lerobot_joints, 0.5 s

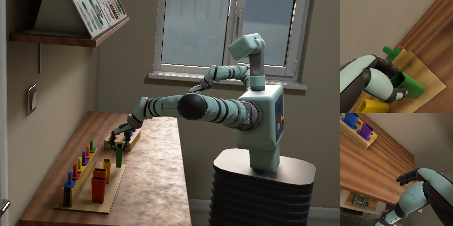R joints 71 89 -42 144 102 -100 106, 407 -229 165, 0 0 -100, 100 0 0, 81, tips 13 -10 103, 18 89 104, 3 90 105. L joints 90 97 -88 120 80 -71 97, 501 379 97, 0 0 -100, -93 -36 0, 20, tips 13 -23 104, 20 -56 105, 5 -56 105. Torso joints 210. Base. Camera -236 1847 691, 33 -91 -26, -93 -36 8
{"right_j1.pos": 70.8, "right_j2.pos": 89.1, "right_j3.pos": -41.6, "right_j4.pos": 143.7, "right_j5.pos": 102.3, "right_j6.pos": -99.7, "right_j7.pos": 106.0, "right_grip.pos": 100, "right_thumb_x.pos": 12.6, "right_thumb_y.pos": -10.4, "right_thumb_z.pos": 103.3, "right_index_x.pos": 17.8, "right_index_y.pos": 89.0, "right_index_z.pos": 104.3, "right_middle_x.pos": 3.4, "right_middle_y.pos": 89.6, "right_middle_z.pos": 105.3, "left_j1.pos": 90.4, "left_j2.pos": 97.5, "left_j3.pos": -87.9, "left_j4.pos": 120.4, "left_j5.pos": 79.9, "left_j6.pos": -71.0, "left_j7.pos": 96.8, "left_grip.pos": 25, "left_thumb_x.pos": 12.9, "left_thumb_y.pos": -23.2, "left_thumb_z.pos": 103.9, "left_index_x.pos": 19.7, "left_index_y.pos": -56.1, "left_index_z.pos": 104.8, "left_middle_x.pos": 5.2, "left_middle_y.pos": -55.9, "left_middle_z.pos": 104.8, "t1.pos": 209.8, "forward.pos": 0.0, "left.pos": 0.0, "turn_left.pos": 0.0}

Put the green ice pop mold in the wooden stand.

{"right_j1.pos": 70.9, "right_j2.pos": 89.2, "right_j3.pos": -41.5, "right_j4.pos": 143.7, "right_j5.pos": 102.4, "right_j6.pos": -99.7, "right_j7.pos": 106.0, "right_grip.pos": 100, "right_thumb_x.pos": 12.6, "right_thumb_y.pos": -10.3, "right_thumb_z.pos": 103.3, "right_index_x.pos": 17.8, "right_index_y.pos": 89.0, "right_index_z.pos": 104.3, "right_middle_x.pos": 3.4, "right_middle_y.pos": 89.6, "right_middle_z.pos": 105.3, "left_j1.pos": 101.9, "left_j2.pos": 83.1, "left_j3.pos": -89.8, "left_j4.pos": 116.8, "left_j5.pos": 88.5, "left_j6.pos": -82.8, "left_j7.pos": 106.2, "left_grip.pos": 7, "left_thumb_x.pos": 13.9, "left_thumb_y.pos": -36.6, "left_thumb_z.pos": 100.5, "left_index_x.pos": 18.8, "left_index_y.pos": -48.8, "left_index_z.pos": 103.0, "left_middle_x.pos": 4.7, "left_middle_y.pos": -48.7, "left_middle_z.pos": 102.6, "t1.pos": 209.4, "forward.pos": 0.1, "left.pos": 0.0, "turn_left.pos": 0.0}
